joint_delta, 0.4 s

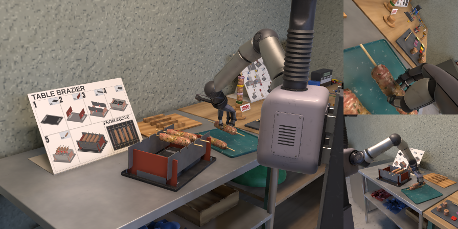R joints 145 44 -15 96 -81 -60 133, 377 -508 79, -1 0 -100, -43 -90 0, 20, tips 13 23 104, 18 56 105, 3 55 105, -11 52 102. Torso joints 787. Base. Camera -79 1080 641, 39 -87 -30, -91 -41 2

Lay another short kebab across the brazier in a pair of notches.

R552411585608534439539485t501513496i499492498m500497499r500498499 B500500500
